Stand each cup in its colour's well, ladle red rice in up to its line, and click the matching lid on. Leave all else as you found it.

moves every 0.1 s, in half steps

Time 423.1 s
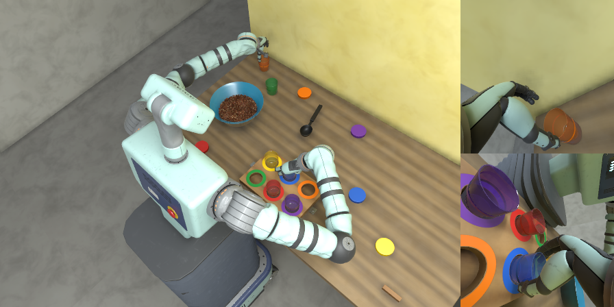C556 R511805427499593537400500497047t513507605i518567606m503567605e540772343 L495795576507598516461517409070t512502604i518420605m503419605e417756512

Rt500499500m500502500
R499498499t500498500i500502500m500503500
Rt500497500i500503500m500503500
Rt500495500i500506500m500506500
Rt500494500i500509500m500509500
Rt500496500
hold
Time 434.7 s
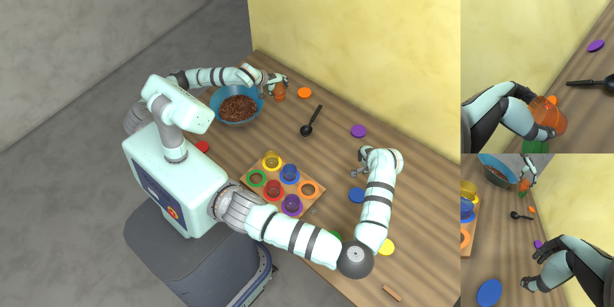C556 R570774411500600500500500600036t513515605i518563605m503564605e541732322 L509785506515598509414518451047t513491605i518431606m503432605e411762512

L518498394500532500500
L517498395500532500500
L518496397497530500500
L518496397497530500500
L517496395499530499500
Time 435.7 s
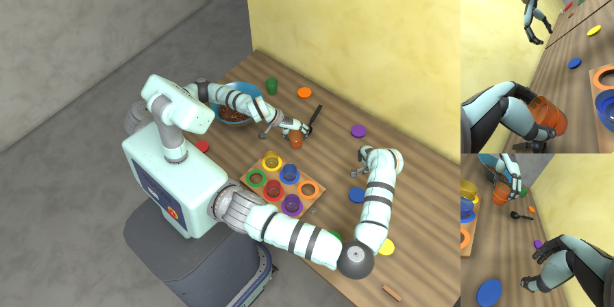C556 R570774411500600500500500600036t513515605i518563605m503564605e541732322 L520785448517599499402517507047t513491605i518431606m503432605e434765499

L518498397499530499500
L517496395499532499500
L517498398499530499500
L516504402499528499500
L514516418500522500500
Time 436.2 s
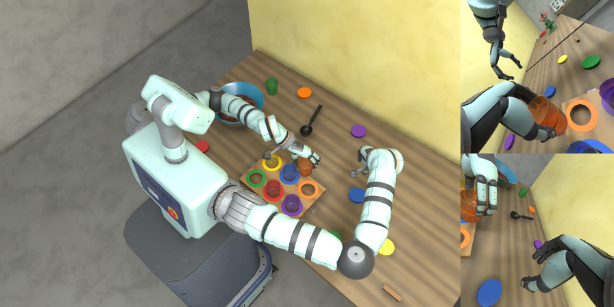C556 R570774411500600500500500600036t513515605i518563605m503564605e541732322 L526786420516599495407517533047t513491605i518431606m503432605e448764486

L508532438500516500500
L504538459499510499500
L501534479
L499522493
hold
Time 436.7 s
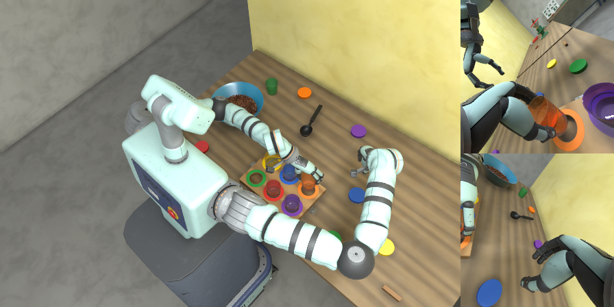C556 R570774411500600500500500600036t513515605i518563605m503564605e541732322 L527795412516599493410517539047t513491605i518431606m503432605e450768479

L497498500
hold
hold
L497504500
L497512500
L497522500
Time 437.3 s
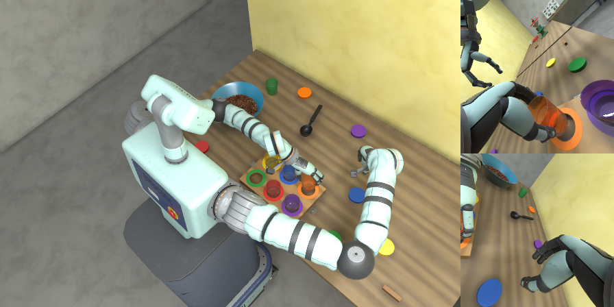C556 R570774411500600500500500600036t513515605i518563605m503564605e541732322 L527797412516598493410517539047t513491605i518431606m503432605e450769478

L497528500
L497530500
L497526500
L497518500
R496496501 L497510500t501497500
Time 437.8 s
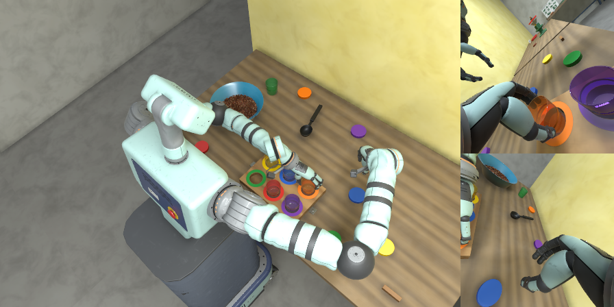C556 R570774411500600500500500600036t513515605i518563605m503564605e541732322 L528805412516598493409517539047t513491605i518431606m503432605e448773477

R493498513501496499500 L497504500t500499500i500501500m500501500
R486502528500488497500 Lt500501500i500499500m500499500
R479510549501480496500 Lt500501500i500498500m500498500
R472514571504474496500 Lt500502500i500498500m500497500
R467516581503470494500 Lt500503500i500497500m500497500
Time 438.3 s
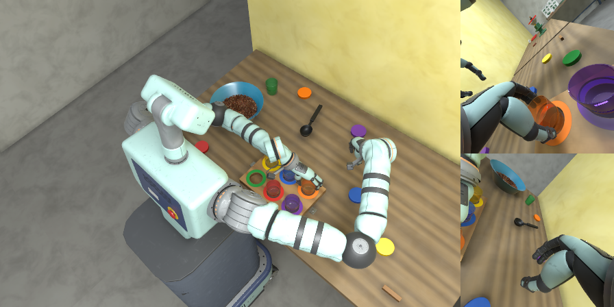C556 R565777424502600502483499599036t513515605i518563605m503564605e545740331 L528805412516598493409517539051t513492605i518429606m503429605e448774477

R465516583503466494500 Lt500506500i500494500m500493500
R466514585503466494500 Lt500506500i500494500m500493500
R465516586504466493500 Lt500505500
R465516586506466494500
R465516583504468496500 L497496500
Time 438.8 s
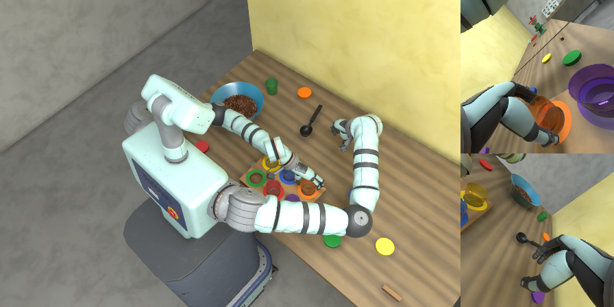C556 R557783448506600506452497588036t513515605i518563605m503564605e550751354 L528805412516598493410517539064t513499605i518423606m503422605e448774477

R465516583503468494500 L497488500
R466516585504466493500 L497480500t500503500i500497500m500497500
R466516585504466493500 L497474500
R466516585504468493500 L496466504
R466516585506468494500 L493454518499496501500
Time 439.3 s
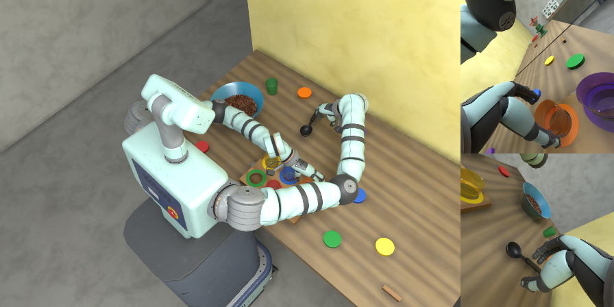C556 R548788472508599511427498568036t513515605i518563605m503564605e546755381 L527799413516599493409517538070t513502605i518420606m503419605e449771478

R465516583506468494500 L490450535497490500500
R467522578503470494500 L484460561494482500500
R472530571503474494500 L480478582492476500500
R477540554503484494500 L479490595490472501500
R484548535503492497500 L477496599490470501500
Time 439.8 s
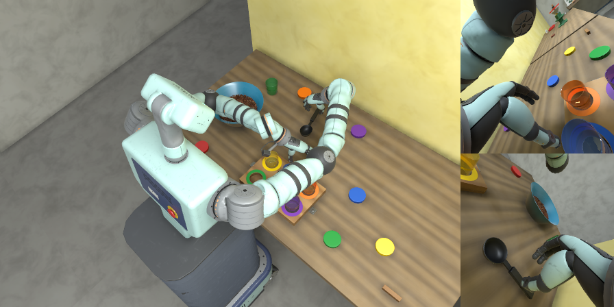C556 R541797491509598515413500549036t513515605i518563605m503564605e533754406 L523792434517598489403519518070t513502605i518420606m503419605e441770489

R490542518 L477498599490468501500
R494528508 L477498599490468501500
R497512500 L477498599492470503500
R497500497 L477498599492470503500
L477496599490468501500
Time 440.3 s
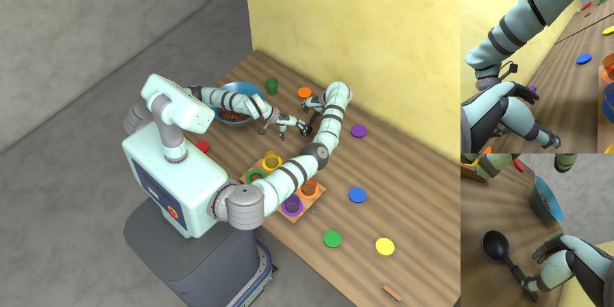C556 R540803493509598516413500549036t513515605i518563605m503564605e529755411 L517792461519597485402517487070t513502605i518420606m503419605e425772500

L477498599490468501500
L477498599490470501500
L479498600490470501500
L479498600490468501500
L479496598490468501500
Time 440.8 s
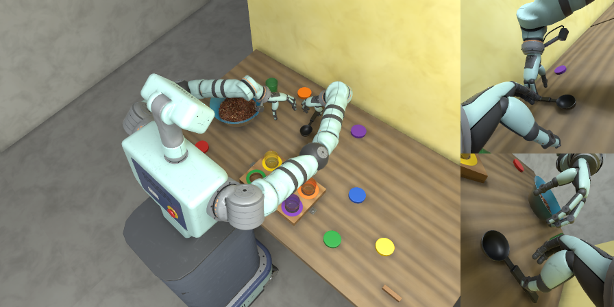C556 R540803493509598516413500549036t513515605i518563605m503564605e529755411 L512792489523595481411513457070t513502605i518420606m503419605e412771507

L477498596492470503500
L477498599493470501500
L477496599492468500500
L477496599490468501500
L479498598490468501500
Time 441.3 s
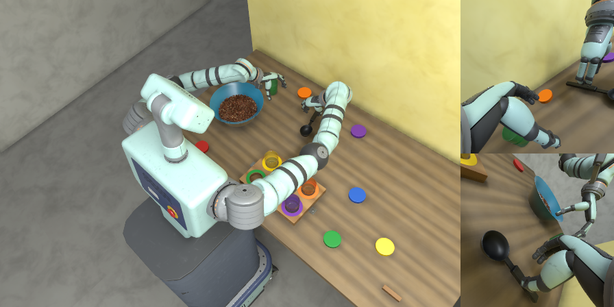C556 R540803493509598516413500549036t513515605i518563605m503564605e529755410 L506792517527594479427506432070t513502605i518420606m503419605e404768511

L480498596490470501500
L480500591493472501500
L480502579493474501500
L486504557496482501500
L492506531500490500500
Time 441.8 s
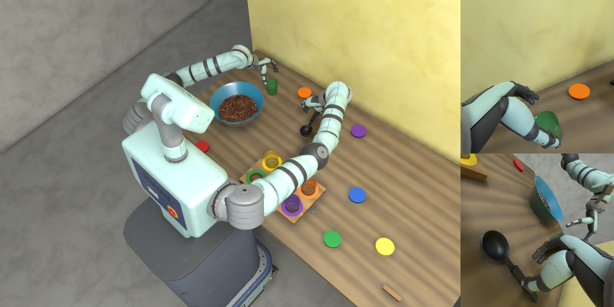C556 R540803493509598516413500549036t513515605i518563605m503564605e529755410 L502794538531593479443500418070t513502605i518420606m503419605e402765512

L497502511
L500498500500498500500
hold
hold
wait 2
R499496493 L501496496
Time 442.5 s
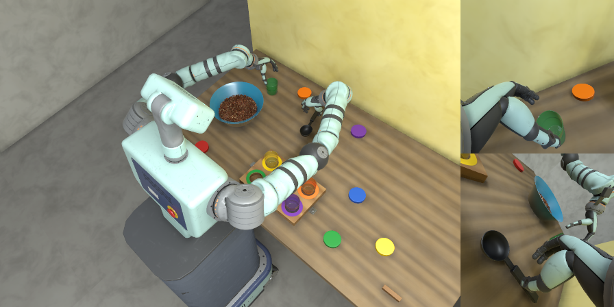C556 R540803493509598516413500549036t513515605i518563605m503564605e529755410 L502794539531593479445500417070t513502605i518420606m503419605e402766512

L503494494
hold
L499496496
hold
L499498499
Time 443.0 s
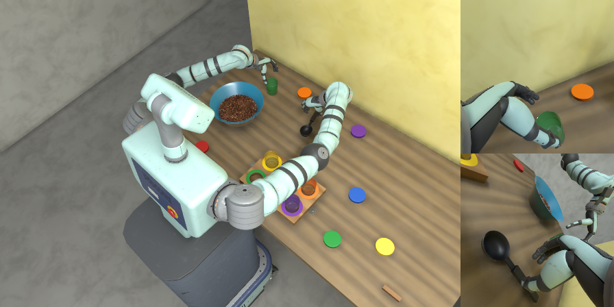C556 R541803493509598516413500549036t513515605i518563605m503564605e529756410 L502794539531593479445500417070t513502605i518420606m503419605e403766512

R499484493 L499504499
R501468490 L500514497
R506448480500502500500 L500526497
R508434469499506501500 L497536497t500499500i500501500m500502500
R516440450497514503500 L497538497t500496500i500503500m500504500
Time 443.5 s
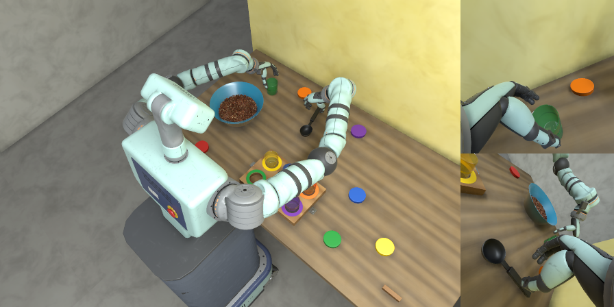C556 R542792488509598515415500552036t513515605i518563605m503564605e534754405 L502802539531593479445500417069t513502605i518420606m503420605e403768511

R521456434499522504500 L499534499
R527468419497528506500e548502409 L500526497t500501500i500499500m500500499
R531476412497532506500 L500516497t500497500i500502500m500501500
R531480412497534506500 Li500503500m500502500
R530480411496534507500 L497498497t500498500i500501500m500502500
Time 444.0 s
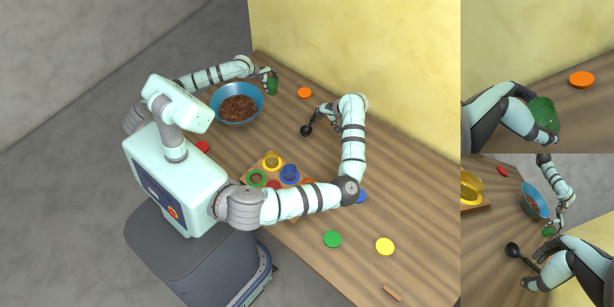C556 R550785466509599510433498574036t513515605i518563605m503564605e547754379 L502807539531593479444500417061t513497605i518424606m503424605e403771509

R530480411496534507500 Lt500501500
R531480412497534506500 Lt500497500i500503500m500505500
R534480412497534506500 Lt500497499i500503499m500505500
R531480412496534507500 Lm500505500
R531480412496532507500 Lt500497500i500504500m500505500
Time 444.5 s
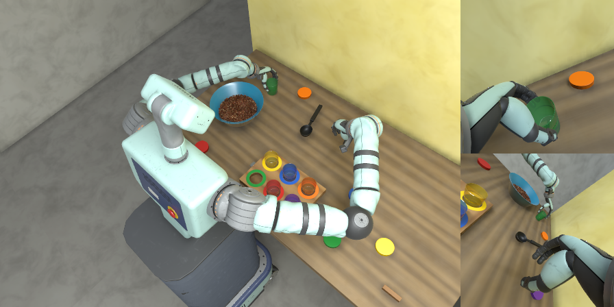C556 R559780442506600505460498592036t513515605i518563605m503564605e550750352 L502807539531593479445500417054t513494604i518426605m503429605e403771509

R531480412497532506500 Lt500495500i500506500m500505500
R530480414497534506500 Lt500494500i500506500m500505500
R528480415496534507500 L499496499i500505500m500505500
R528480418496532507500 L497484497t500499500i500501500m500501500
R527482422496530504500 L497466494t500496500i500502500
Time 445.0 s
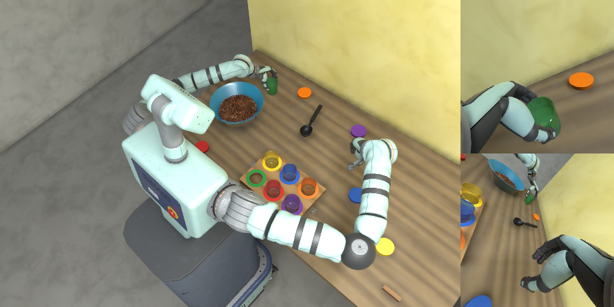C556 R567775418501600501491499600036t513515605i518563605m503564605e545739329 L502805539531593479445500417047t513492604i518432605m503433605e403771509

R520486441497522503500 L496438487
R513488459499514501500 L496418482t500494500m500502500
R504492479499508501500 L493418470500506500500i500503500
L489428455500512500500
L486454435500522500500
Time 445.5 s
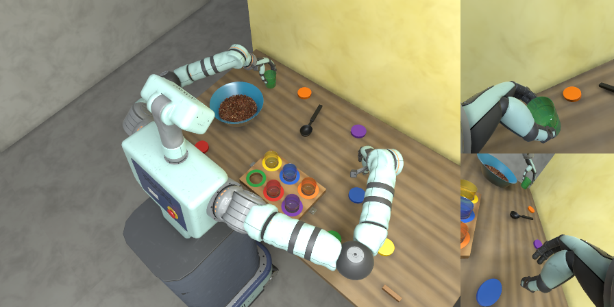C556 R570774411500600500501500600036t513515605i518563605m503564605e541732322 L500786530530593478440501420046t513491605i518432605m503433606e401764513

L484476417500530500500
L480490407499534501500
L479496400499536501500
L479498400497538500500
L479500400497538500500
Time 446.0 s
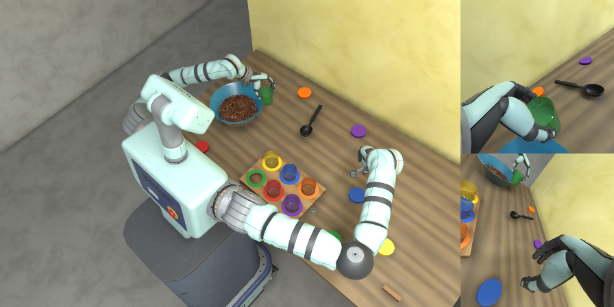C556 R570774411500600500500500600036t513515605i518563605m503564605e541732322 L495785504521593470417500444046t513491605i518432605m503433606e395765513

L480500398497538500500
L480498398499538501500
L480498398500538500500
L480498398499538499500
L480498398497538500500
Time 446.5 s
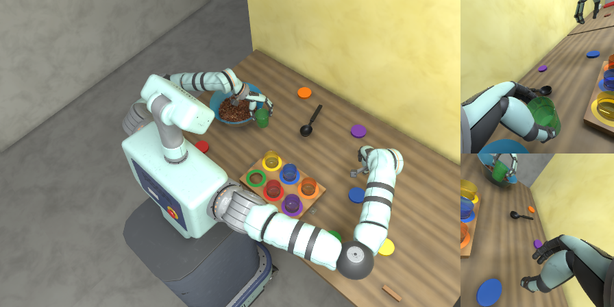C556 R570774411500600500500500600036t513515605i518563605m503564605e541732322 L490785476510593465403501475046t513491605i518432605m503433606e396767512

L480498398499538501500
L480498398499538501500
L480498398497538500500
L482498397497538500500
L480498398499536501500e551516480
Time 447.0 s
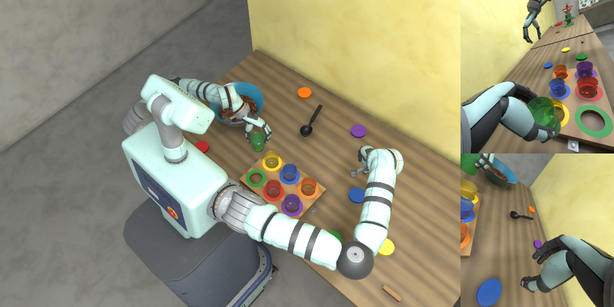C556 R570774411500600500500500600036t513515605i518563605m503564605e541732322 L485785449496593463400500510046t513491605i518432605m503433606e406769510

L482500402500534500500
L482508408499532499500
L484524428497524500500
L487536448497516500500
L492538469500508500500
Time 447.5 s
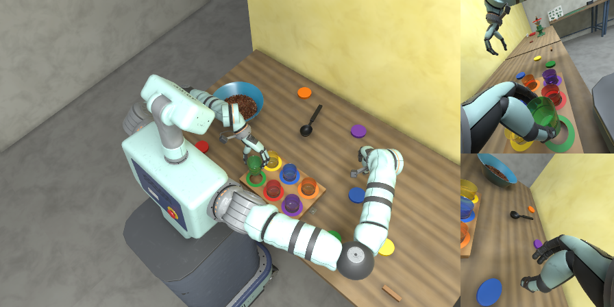C556 R570774411500600500500500600036t513515605i518563605m503564605e541732322 L481792429488593464405500532046t513491605i518432605m503433606e416775503

R497496500 L494530486
L494516494
hold
hold
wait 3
R496498501 L497498503
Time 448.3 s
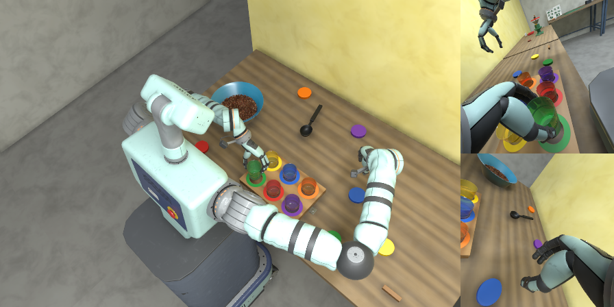C556 R570774411500600500500500600036t513515605i518563605m503564605e541732322 L481795428488593465405500532046t513491605i518432605m503433606e415778501

L496498504
R497496503
hold
hold
R492500511501494499500 L499504499
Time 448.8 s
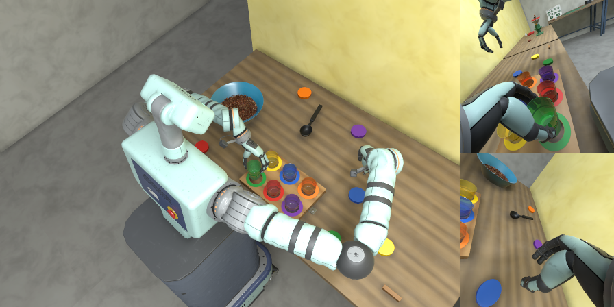C556 R570774411500600500500500600036t513515605i518563605m503564605e541732322 L480795428488593465405500532046t513491605i518432605m503433606e414778501

R486504528501488499500 L500512500
R477508551501480496500 L500522500
R470512569501474496500 L500530500e487528484
R467514581503470494500 L500530500
R466516585504468496500 L499526499
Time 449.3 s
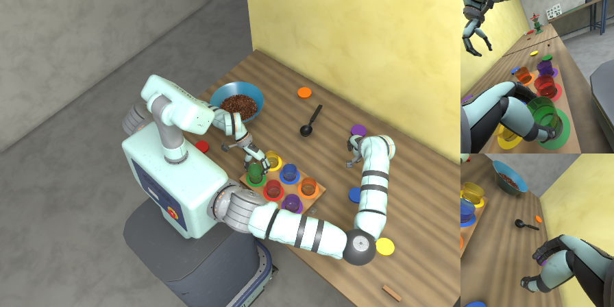C556 R564778426503600502480499598036t513515605i518563605m503564605e547743335 L481802428487593465405500532046t513491605i518432605m503433606e412783498

R466516585504466496500 L497520500
R465516583504466493500 L497512500t500497500i500502500m500502499
R463516585504466493500 Lt500499500i500501500m500501500
R466516585504468493500 Lt500501500i500499500m500499500
R466516585504468493500 L497498500t500501500i500498500m500498500
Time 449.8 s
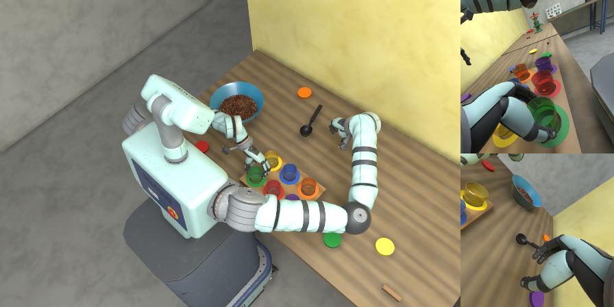C556 R556783450507600506450498587036t513515605i518563605m503564605e550752359 L481805428488593465405500532047t513492605i518432605m503433606e411785497

R466516585503466494500 Lt500502500i500498500m500497500
R465516583504466496500 Lt500503500i500497500m500497500
R465516583506468494500 Lt500506500i500494500m500493500
R466516585504468493500 Lt500506500i500492500m500491500
R467516583504468493500 Li500494500m500493500
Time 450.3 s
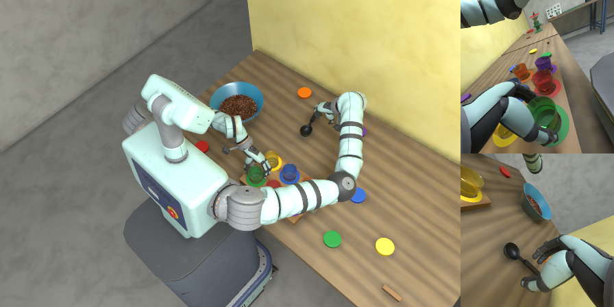C556 R547789474508599512425498566036t513515605i518563605m503564605e544756386 L481805428488593465405500532060t513497605i518425605m503425606e410785497

R469522576503470494500
R472530568503474494500 L499496499
R479540552504484496500 L499490499
R484548535503492497500 L499482499
R490542518 L499472499
